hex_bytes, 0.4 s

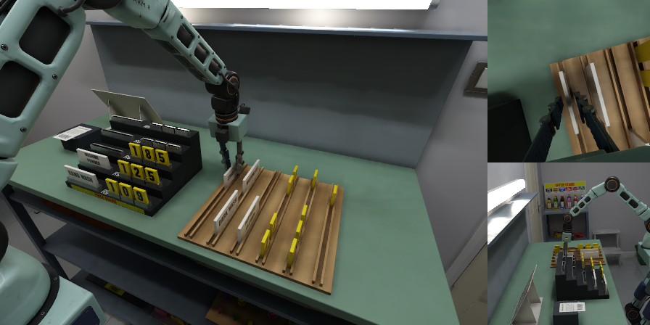R -31 439 679, 8 99 15, 92 -1 -39, 30. Base. Camera 505, 0 53 85, 100 -1 0

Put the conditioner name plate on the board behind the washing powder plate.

8017FF805800800800FE3800800800
